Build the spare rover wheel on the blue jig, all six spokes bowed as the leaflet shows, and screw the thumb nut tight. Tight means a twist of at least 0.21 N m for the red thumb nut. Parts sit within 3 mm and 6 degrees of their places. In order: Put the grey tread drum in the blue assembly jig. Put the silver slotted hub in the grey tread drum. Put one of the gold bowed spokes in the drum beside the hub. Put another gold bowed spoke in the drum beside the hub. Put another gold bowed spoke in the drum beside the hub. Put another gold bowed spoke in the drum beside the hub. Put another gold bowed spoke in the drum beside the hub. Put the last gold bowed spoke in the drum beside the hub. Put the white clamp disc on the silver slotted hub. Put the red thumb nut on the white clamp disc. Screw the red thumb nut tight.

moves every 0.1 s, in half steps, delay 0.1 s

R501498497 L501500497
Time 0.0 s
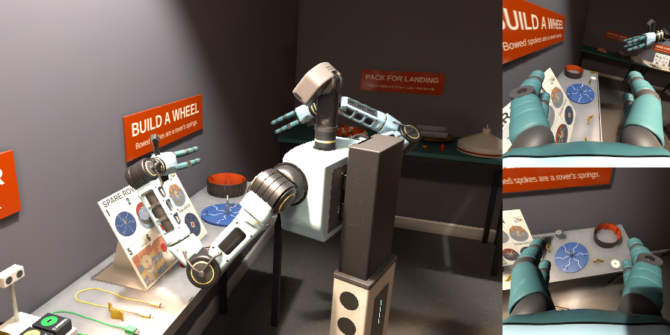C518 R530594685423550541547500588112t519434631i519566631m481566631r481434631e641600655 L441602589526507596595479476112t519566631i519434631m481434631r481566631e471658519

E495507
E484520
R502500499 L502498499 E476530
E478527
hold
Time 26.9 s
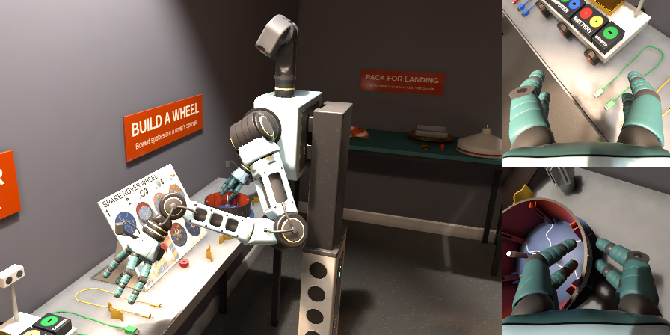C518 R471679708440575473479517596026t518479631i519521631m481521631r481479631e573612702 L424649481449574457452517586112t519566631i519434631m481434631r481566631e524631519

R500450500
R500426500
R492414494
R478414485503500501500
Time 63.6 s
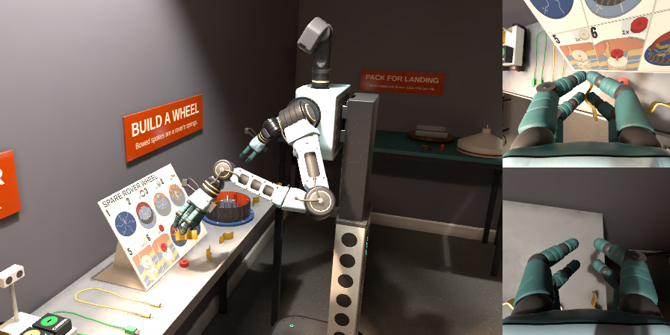C518 R493652768445574538533477592020t519482631i519518631m481518631r481482631e588585777 L447653572441578479524542588000t519507631i519493630m481491631r481508631e551629565

L518506629516522490500
L516506630516522490500
L517504632516522490500
L519506631516522490500e463522532
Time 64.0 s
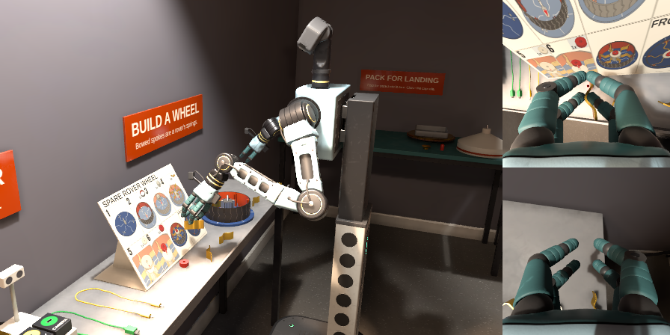C518 R493652768445574538533477592020t519482631i519518631m481518631r481482631e588585777 L450654597445583493538532587000t519507631i519493630m481491631r481508631e545633570

L519506631516522492500e463520534
L518506629516522492500
L518506629517522494500
L518506629517522494500
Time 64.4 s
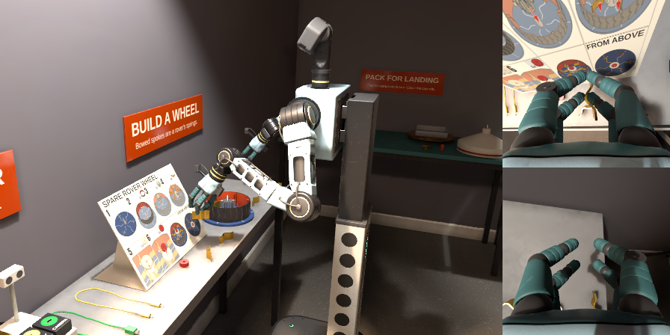C518 R492652768445574538533477592020t519482631i519518631m481518631r481482631e588586777 L452655616448585505548524584000t519507631i519493630m481491631r481508631e540636574

L517506632517522494500
L517506632517522494500
L517506632518524496500e472512554
L518506629518522498500e474510554
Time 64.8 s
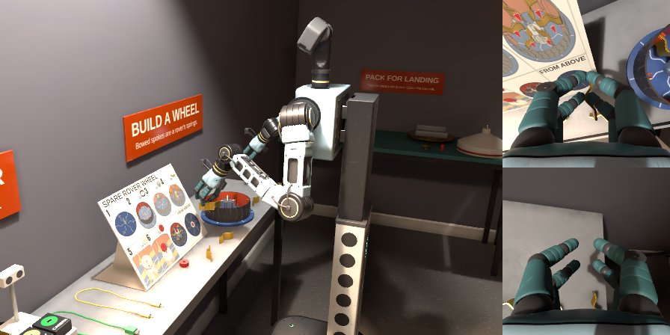C518 R493652768445574538533477592020t519482631i519518631m481518631r481482631e588585777 L455656642453586520560514579000t519507631i519493630m481491631r481508631e534640586

L518506629518522498500e477506555
L518506629518522498500e478506559
L519506631518522498500
L519506631519522500500
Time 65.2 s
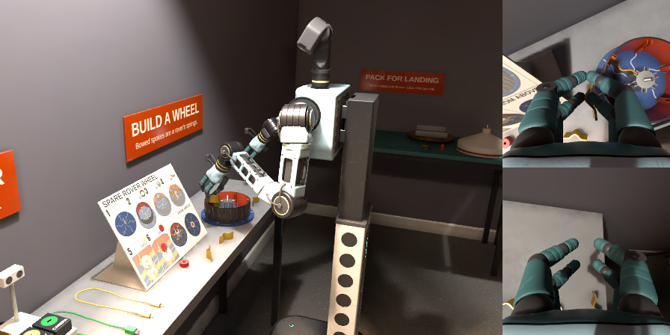C518 R493652768445574538533477592020t519482631i519518631m481518631r481482631e588585777 L458658662457584532568507573000t519507631i519493630m481491631r481508631e531641594

L518506629520522502500
L516506624520522502500
L515508614518520502500
L513516585513514502500
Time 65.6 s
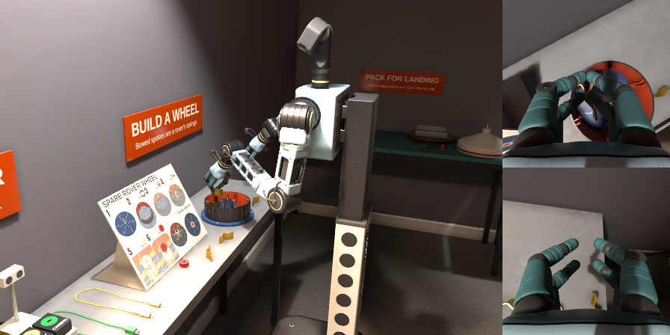C518 R493652768445574538533477592020t519482631i519518631m481518631r481482631e588585777 L461659687463580547578499563000t519507631i519493630m481491631r481508631e528640607

L509524550509508501500
L505520521
hold
hold
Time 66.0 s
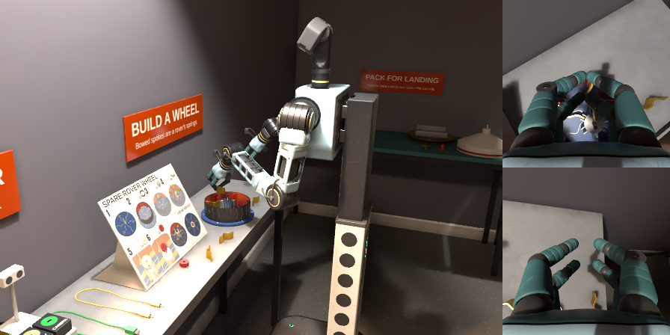C518 R493652768445574538533477592020t519482631i519518631m481518631r481482631e588585777 L462662696465578552581497559000t519507631i519493630m481491631r481508631e528640609

hold
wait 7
L499498496
hold
hold
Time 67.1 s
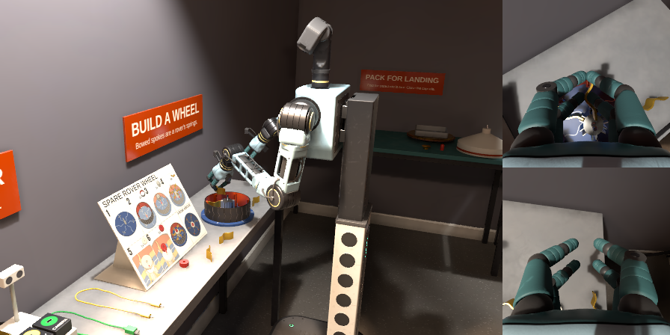C518 R493652768445574538533477592020t519482631i519518631m481518631r481482631e588585777 L462662696465577553581497559000t519507631i519493630m481491631r481508631e527640609

hold
L501504497502502499500
L499508498502504499500
L499512498
L499512498502502499500
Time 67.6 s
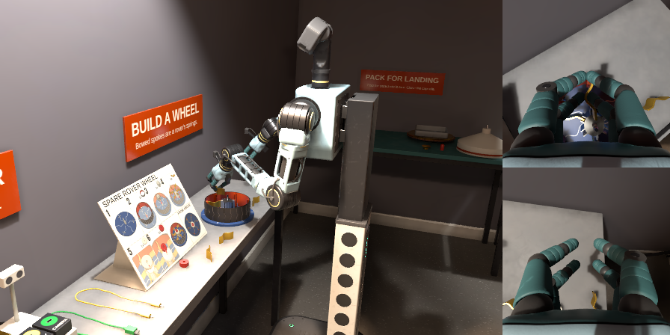C518 R493652768445574538533477592020t519482631i519518631m481518631r481482631e588585777 L462663696465577553581496558000t519507631i519493630m481491631r481508631e527640609

L502512499
L502510499
L500508500
L498508501
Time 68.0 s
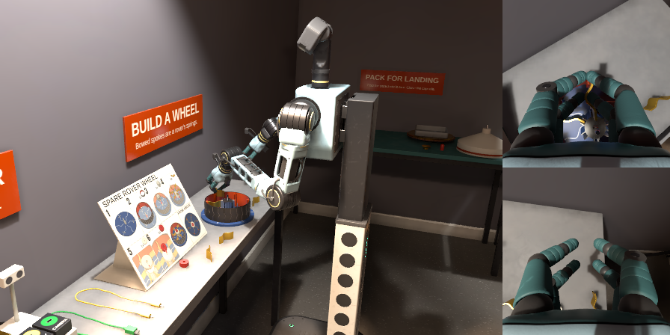C518 R493652768445574538533477592020t519482631i519518631m481518631r481482631e588585777 L462665696466577554582496557000t519507631i519493630m481491631r481508631e527640609

L498508501
L500510500
L503514497503500503500
L504518494506500506500
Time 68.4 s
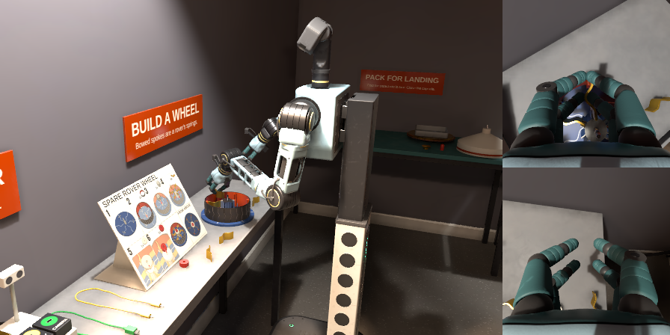C518 R493652768445574538533477592020t519482631i519518631m481518631r481482631e588585777 L461667697466577554582496557000t519507631i519493630m481491631r481508631e527640609

L504522494506500506500
L504524494506500504500e504502482
L502524495
L502522495
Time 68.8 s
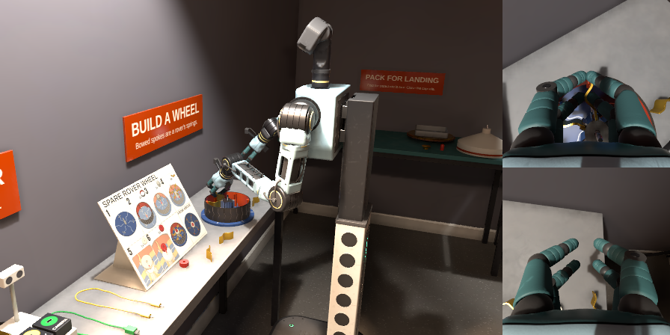C518 R493652768445574538533477592020t519482631i519518631m481518631r481482631e588585777 L462670697464574556582496557000t519507631i519493630m481491631r481508631e529641606

hold
L501506497
L501502497
hold
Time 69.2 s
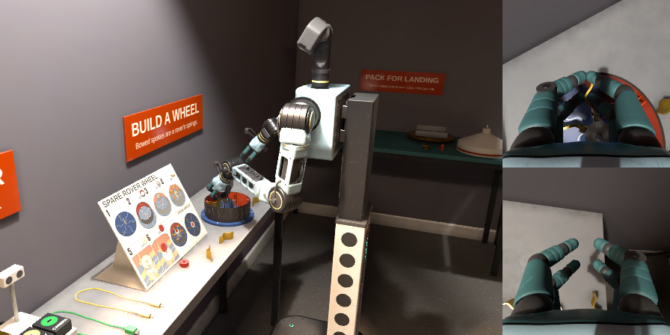C518 R493652768445574538533477592020t519482631i519518631m481518631r481482631e588585777 L462673696464574557582496557000t519507631i519493630m481491631r481508631e529641605

hold
Lt500499499
Lt500501499i500500499m500503498r500497498
L501498497t500507500i500494500m500496499r500504499
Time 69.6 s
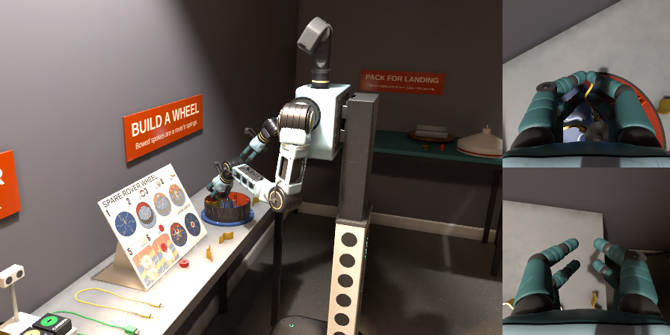C518 R493652768445574538533477592020t519482631i519518631m481518631r481482631e588585777 L462674696464574557582496557000t519507630i519493630m481491631r481509631e529641605

Lt500510501i500489501m500492500r500509500
Lt500509501m500491500r500509500
hold
hold
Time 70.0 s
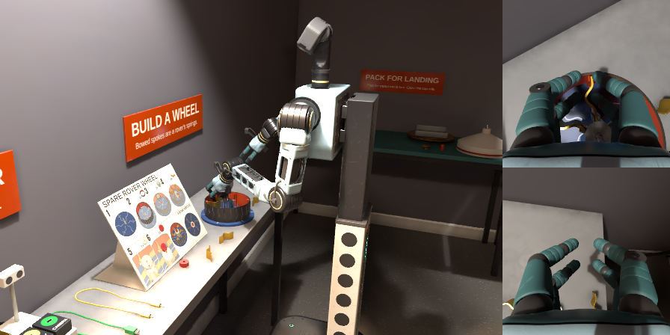C518 R493652768445574538533477592020t519482631i519518631m481518631r481482631e588585777 L462673696464574557582496557016t519517631i519484631m481484631r481516631e529641605

Lm500499500
Li500499500
hold
L501498497
L501484497
L501464497
L502436493498504501500
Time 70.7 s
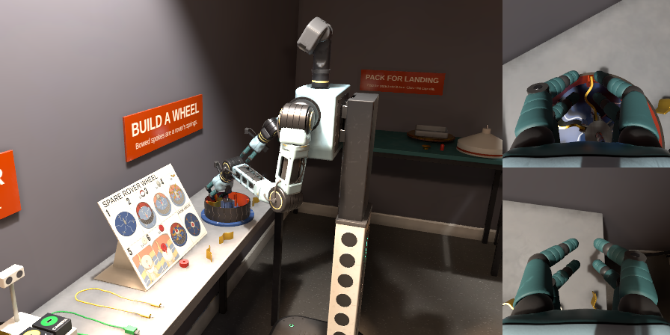C518 R493652768445574538533477592020t519482631i519518631m481518631r481482631e588585777 L462672696464574557582496557020t519518631i519482631m481482631r481518631e529641605

L503420484494506502500
L507434466485516505500
L510460445475524509500
L514486431469530509500
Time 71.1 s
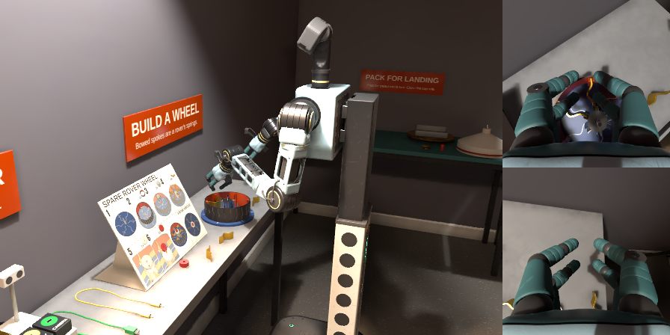C518 R493652768445574538533477592020t519482631i519518631m481518631r481482631e588585777 L463661693465576555585501553020t519518631i519482631m481482631r481518631e527640605

L516498424467534509500
L516502424467536508500
L516502424467536508500
L516502424467538508500
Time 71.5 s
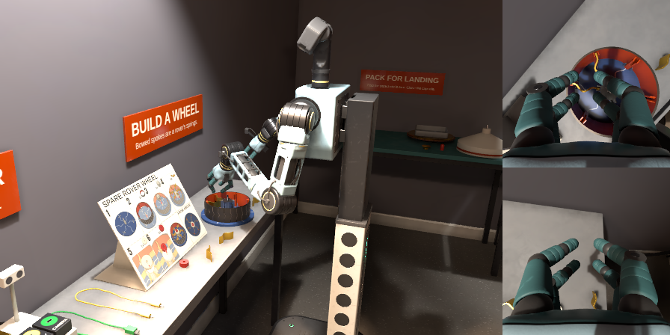C518 R493652768445574538533477592020t519482631i519518631m481518631r481482631e588585777 L465660681471583547593514534020t519518631i519482631m481482631r481518631e523640597

L516504424468538505500
L516504424470540504500
L516504424469540502500
L515504423471540502500
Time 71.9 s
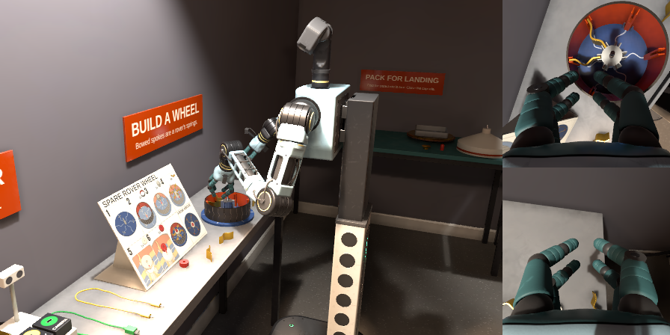C518 R493652768445574538533477592020t519482631i519518631m481518631r481482631e588585777 L468661668477590537597521509020t519518631i519482631m481482631r481518631e519638588

L515504423470540500500
L516504424472540499500
L516504424471542497500e471472449
L516504424473542497500
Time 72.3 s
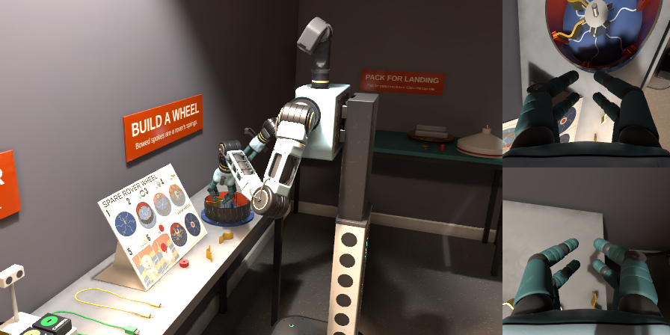C518 R493652768445574538533477592020t519482631i519518631m481518631r481482631e588585777 L471662656483595526596522483020t519518631i519482631m481482631r481518631e515634579

L515504423473544495500
L516504424475542494500
L516504424475544494500
L516504424476542492500
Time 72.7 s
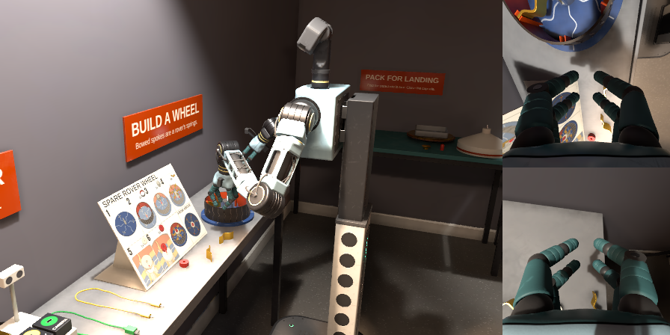C518 R492652768445574538533477592020t519482631i519518631m481518631r481482631e588585777 L473662643490598515589515457020t519518631i519482631m481482631r481518631e512629570

L516506424478542491500
L514518431480540490500
L513534440482534491500
L509546459487524494500
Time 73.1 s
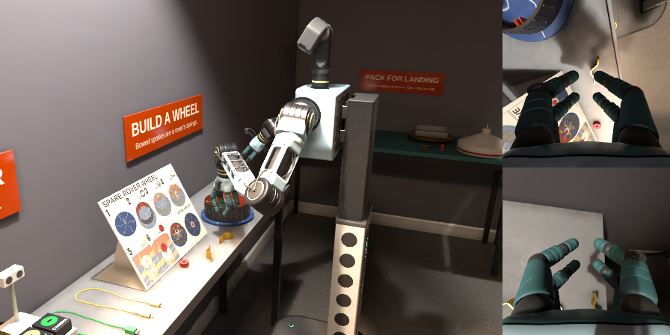C518 R493652768445574538533477592020t519482631i519518631m481518631r481482631e588585777 L476665629498600503574503433020t519518631i519482631m481482631r481518631e510622560

L505550477494512496500
L503538490
hold
L502506499
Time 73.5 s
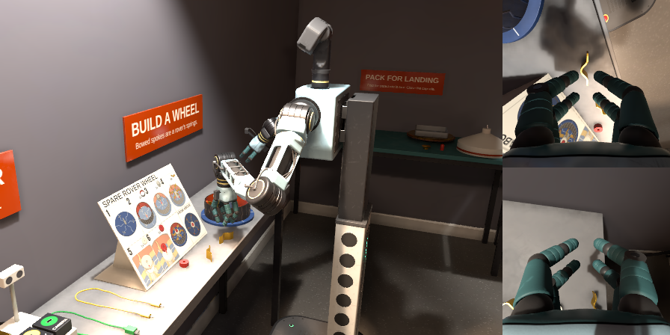C518 R492652768445574538533477592020t519482631i519518631m481518631r481482631e588585777 L477672627500600500571500429020t519518631i519482631m481482631r481518631e511622558

hold
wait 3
L503514503
L506530504
L507552508
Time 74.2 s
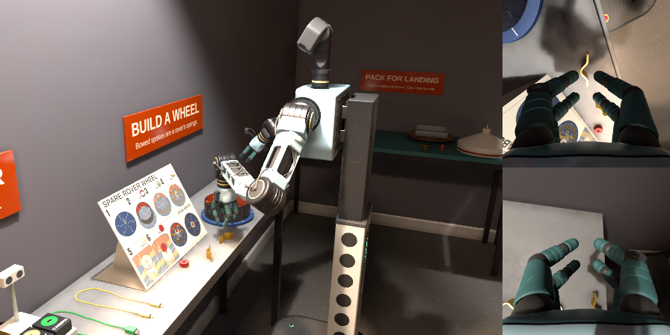C518 R493652768445574538533477592020t519482631i519518631m481518631r481482631e588585777 L477673627500600500571500429020t519518631i519482631m481482631r481518631e512622559

L507564508500498500500t500495500i500506500m500504500r500495500
L506562506
L505550502t500495500m500504500r500495500
L504530499t500495500i500506500m500504500r500495500
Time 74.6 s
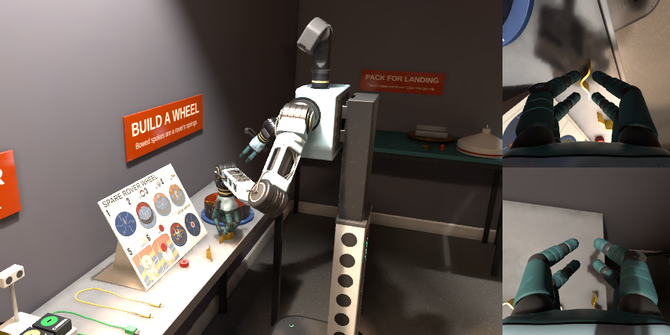C518 R493652768445574538533477592020t519482631i519518631m481518631r481482631e588585777 L478684629500600500571500430011t519514631i519486631m481485631r481515631e513625561

Lt500495500i500506500m500504500r500495500
Lt500495500i500506500m500504500r500495500
Lt500495500i500506500m500499500r500497500
Lt500495497i500508496m500508497r500491496
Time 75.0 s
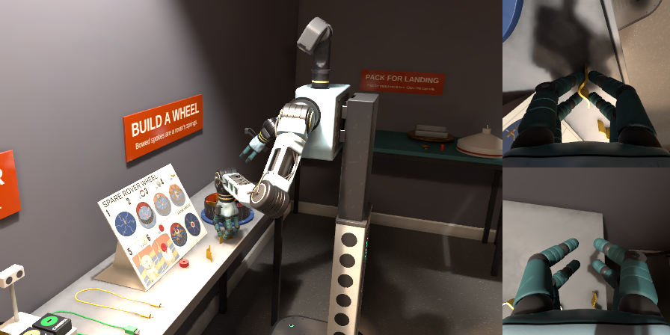C518 R493652768445574538533477592020t519482631i519518631m481518631r481482631e588585777 L478686628500600500571500430002t519509631i519491632m481488631r481511631e514625561

Lt500485492i500523486m500524488r500477487
Lt500477485i500535474m500536476r500466476
L502498499t500475483i500536471m500537473r500466474
L502484499i500535472r500468476
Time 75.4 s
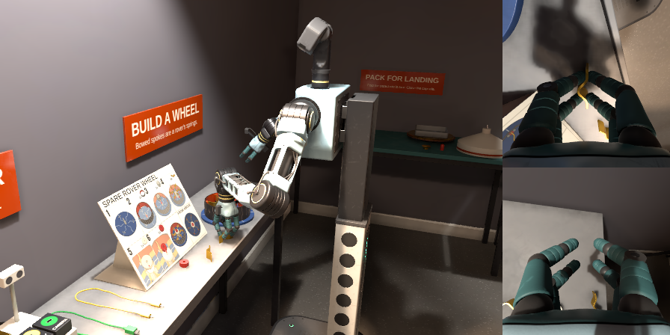C518 R492652768445574538533477592020t519482631i519518631m481518631r481482631e588585777 L478686628500600500571500430000t519507630i519494631m481489630r481506629e514625561

L502468499
L500452500t500476485
L501442497
L501442497
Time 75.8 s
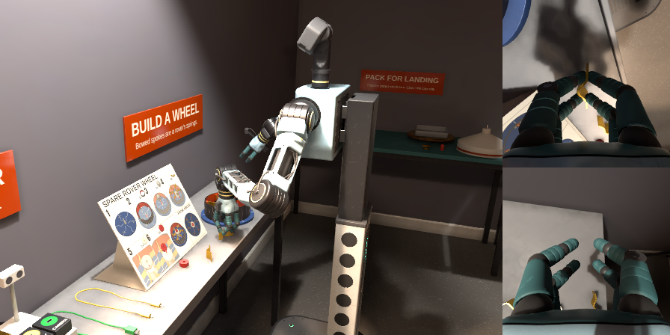C518 R493652768445574538533477592020t519482631i519518631m481518631r481482631e588585777 L478681629500600500571500430000t519507630i519494630m481489630r481506629e513624560

L501448497
L502466499
hold
hold
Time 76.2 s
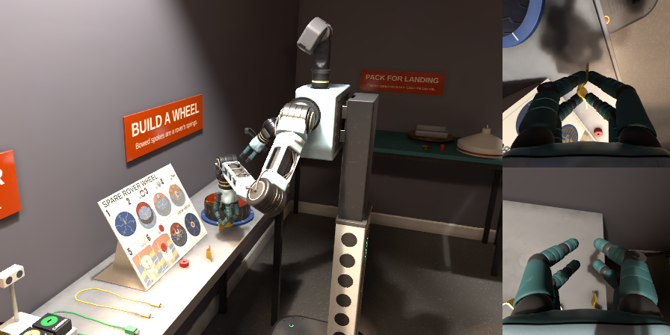C518 R493652768445574538533477592020t519482631i519518631m481518631r481482631e588585777 L478673629500600500571500430000t519507630i519494630m481489630r481506629e511623560

hold
hold
L501484497
L500464500
L501438504500506500500
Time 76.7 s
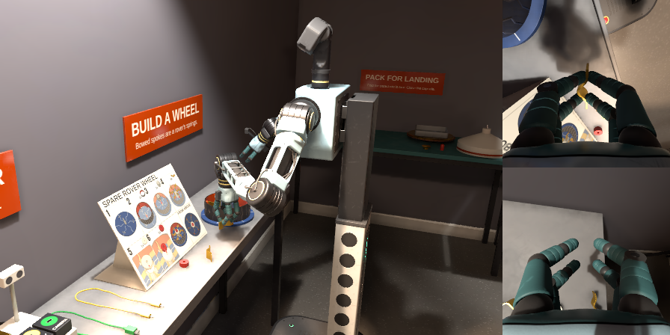C518 R492652768445574538533477592020t519482631i519518631m481518631r481482631e588585777 L478672629500600500571500430000t519507630i519494630m481489630r481506629e511623560

L503426509500512500500e467488508
L505438520500524500500e455482512
L505462532500534500500r500469477e448480516
L508484540502542499500e450482520
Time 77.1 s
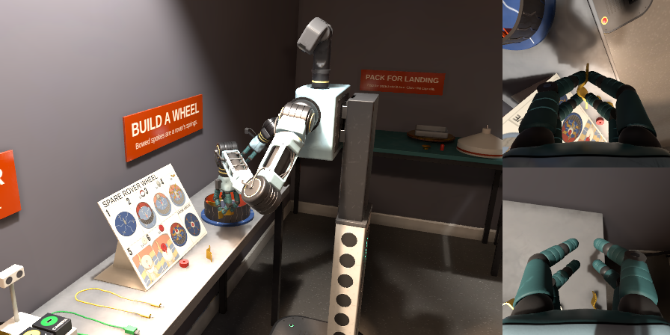C518 R493652768445574538533477592020t519482631i519518631m481518631r481482631e588585777 L478661630500600500567501426000t519507630i519494630m481489630r481506629e507621561

L508494542502544499500
L508498542502546499500
L508498542502546499500
L508498542504546499500
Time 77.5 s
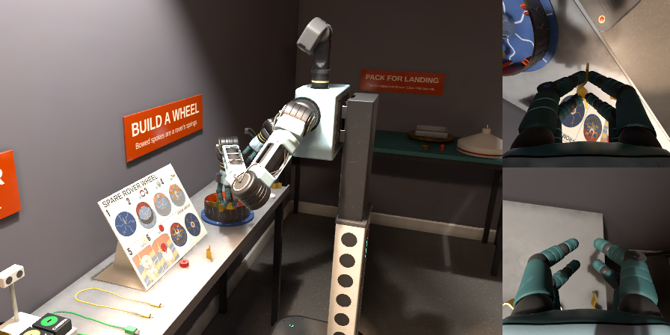C518 R492652768445574538533477592020t519482631i519518631m481518631r481482631e588585777 L479660638500600501543501410000t519507630i519494630m481489630r481506629e499620566

L508498542504546501500m500537472r500469478
L506500542504546501500
L507500544503546501500
L509500543503546501500
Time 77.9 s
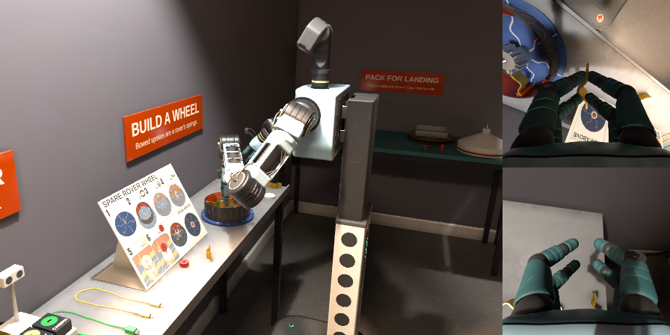C518 R493652768445574538533477592020t519482631i519518631m481518631r481482631e588585777 L480659645500600502520502402000t519508630i519494630m481490630r481506629e496620570

L509498543503544501500
L508498542503544501500
L508498542503544501500
L508500542503546501500
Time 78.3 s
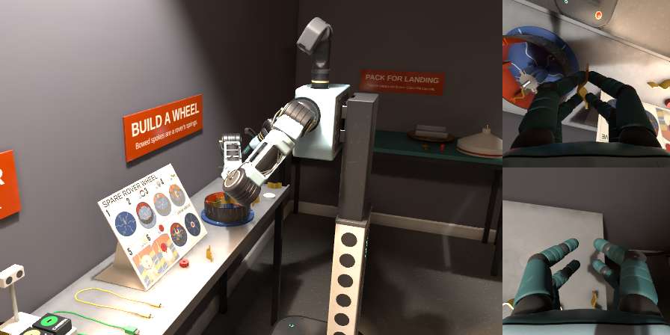C518 R493652768445574538533477592020t519482631i519518631m481518631r481482631e588585777 L481659653501600503494503400000t519508630i519494630m481490630r481506629e493621577

L506500542503546503500
L506498542505546502500
L508498542505546502500
L508498542503544501500
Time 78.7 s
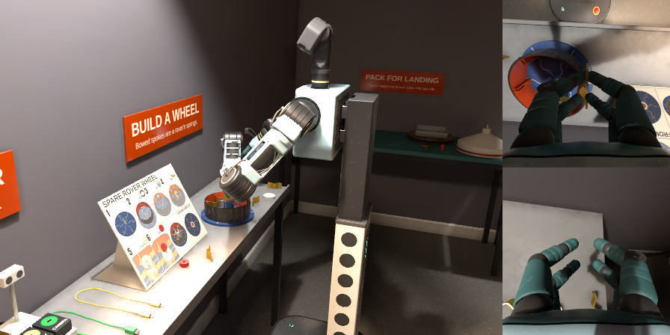C518 R493652768445574538533477592020t519482631i519518631m481518631r481482631e588585777 L482660660500600504467504406000t519508630i519494630m481490630r481506629e490621583

L508500542503544503500
L508500542503544503500
L506500542503546503500
L508506540503544503500
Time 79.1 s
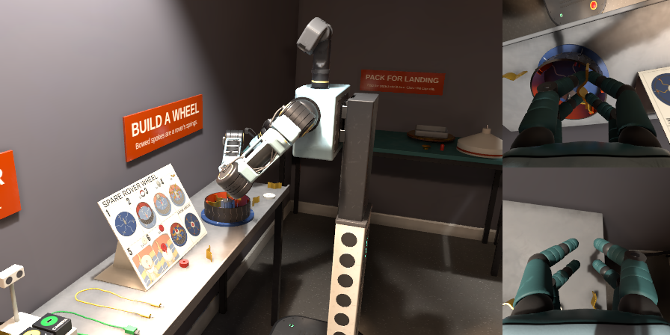C518 R493652768445574538533477592020t519482631i519518631m481518631r481482631e588585778 L483660668500600506443505418000t519508630i519494630m481490630r481506629e487620590

L506514536503540503500m500537471r500470479
L506526523503526501500
L503534509
L503528501
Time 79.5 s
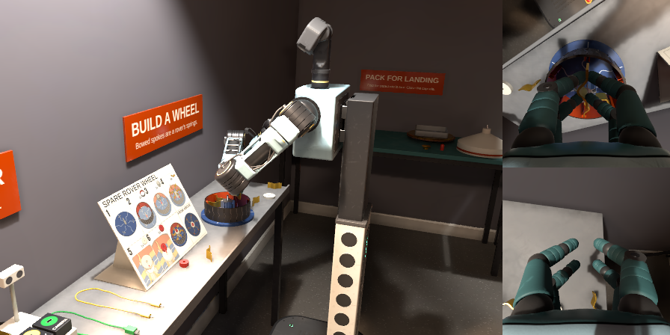C518 R493652768445574538533477592020t519482631i519518631m481518631r481482631e588585778 L484662674501600506426505433000t519508630i519494630m481490630r481506629e485620595

hold
hold
hold
hold
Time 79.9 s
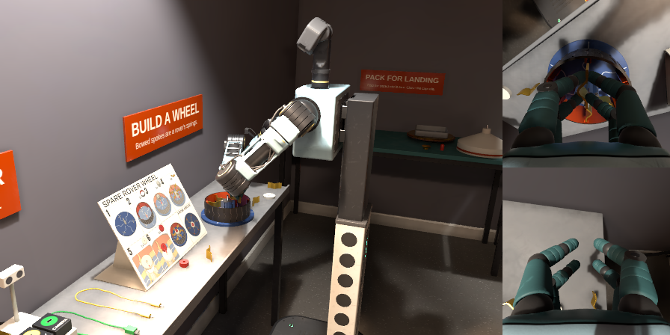C518 R493652768445574538533477592020t519482631i519518631m481518631r481482631e588585778 L484666675501600507425505434000t519508630i519494630m481490630r481506629e486620595

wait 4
L503502497500502500500
L503508497501504502500
L503512497
L501514497
L501512496
